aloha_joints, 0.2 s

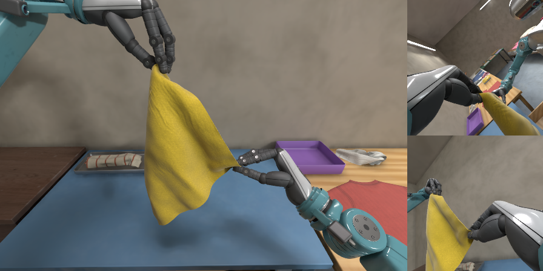R joints 37 45 -35 121 134 1 -26, 521 -76 1053, 22 97 -8, 77 -12 63, 0, tips 13 39 125, 18 48 125, 3 48 125. L joints 113 22 -50 56 128 -91 -43, 528 70 1249, -6 -47 -88, 12 87 -47, 0, tips 15 -40 125, 22 -49 125, 4 -49 127. Torso joints 218. Base. Head 0 29. Camera 197 0 1298, 88 0 -48, 0 -100 0
[1.979, 0.387, -0.865, 0.978, 2.239, -1.596, -0.748, 0.00, 0.015, -0.040, 0.125, 0.022, -0.049, 0.125, 0.004, -0.049, 0.127, 0.651, 0.790, -0.618, 2.116, 2.345, 0.023, -0.459, 0.00, 0.013, 0.039, 0.125, 0.018, 0.048, 0.125, 0.003, 0.048, 0.125, 0.218, 0.000, 0.000, 0.000, 0.002, 0.498]

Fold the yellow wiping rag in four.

[1.976, 0.421, -0.908, 1.006, 2.278, -1.577, -0.766, 0.00, 0.017, -0.058, 0.119, 0.020, -0.039, 0.122, 0.005, -0.041, 0.123, 0.667, 0.791, -0.578, 2.088, 2.299, -0.079, -0.507, 0.00, 0.017, 0.060, 0.118, 0.019, 0.037, 0.120, 0.004, 0.043, 0.122, 0.217, 0.000, 0.000, 0.000, 0.002, 0.497]
